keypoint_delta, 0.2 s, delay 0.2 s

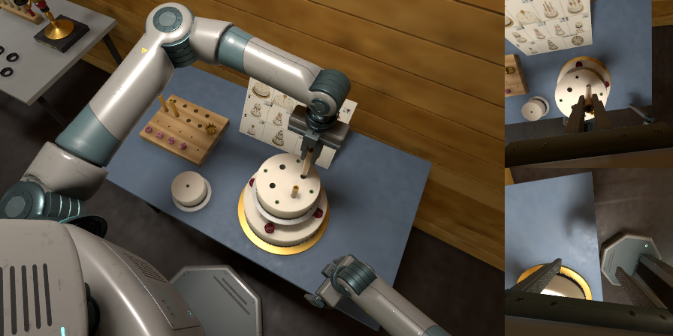R 183 964 94, -10 99 10, -69 0 -72, 128. L 130 712 385, 0 100 0, 88 0 -48, 17. Base. Camera 1116, -3 90 44, 100 3 0

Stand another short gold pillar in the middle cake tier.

R500500500500500500500500500 L500514502493500503507500495 B500500500
